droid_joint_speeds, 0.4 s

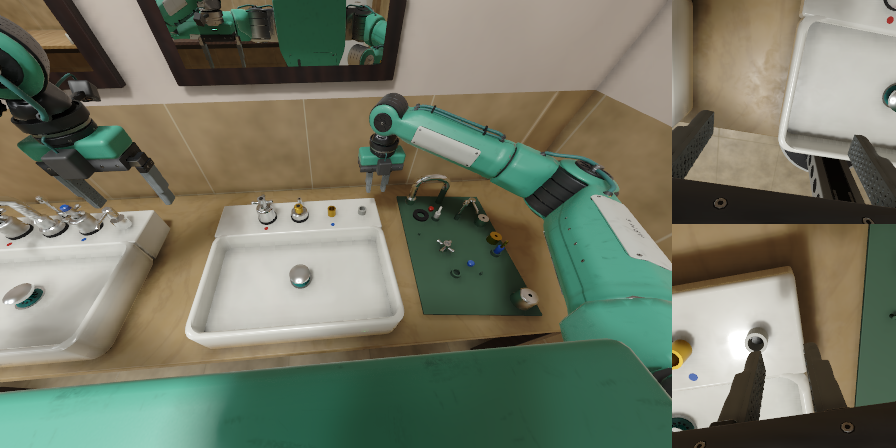R joints 79 34 -75 95 82 -99 57, 619 -159 193, 0 0 -100, 2 -100 0, 32. L joints 102 68 -77 122 -73 108 -123, 446 333 351, 0 0 -100, 0 -100 0, 110. Torso joints 643. Base. Camera 132 -5 629, 63 -5 -77, -8 -100 0

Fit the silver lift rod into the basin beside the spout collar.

[-0.07, 0.44, 0.05, 0.02, 0.00, 0.07, -0.42, 0.71, 0.00, 0.00, 0.00, 0.00, 0.00, 0.00, 0.00, 0.00, 0.001, 0.000, 0.000, 0.000]
